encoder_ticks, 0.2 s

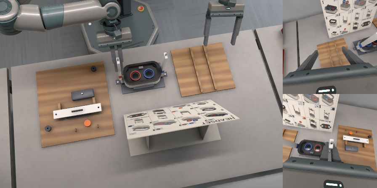R joints 95 38 -99 125 -122 88 99, 620 -172 187, 53 -10 -84, -17 -99 0, 11. L joints 118 52 -124 118 68 -49 -122, 666 257 222, 55 -18 -82, -30 -95 0, 105. Torso joints 693. Camera 1052 -258 1218, -27 12 -95, 35 94 2
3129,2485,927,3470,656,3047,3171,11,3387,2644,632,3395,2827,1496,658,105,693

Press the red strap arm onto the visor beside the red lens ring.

3112,2475,923,3475,639,3050,3188,0,3387,2645,632,3395,2827,1496,658,105,693
